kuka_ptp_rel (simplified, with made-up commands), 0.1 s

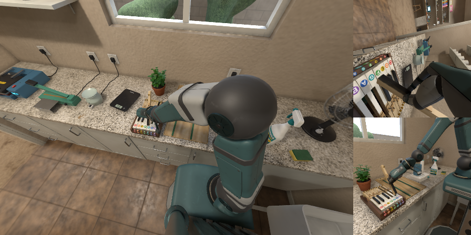R joints -54 18 126 -16 -50, 393 430 179, 60 5 -80, -2 100 4, 1, tips 16 35 124, 16 56 125, 7 45 62. Torso joints 698. Base. Head 10 56. Camera 10 185 757, 55 10 -83, 17 -98 0

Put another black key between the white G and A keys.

PTP_REL {A1 0.17, A2 1.40, A3 -0.42, A4 -0.65, A5 -0.83}
GRIP(0.0)
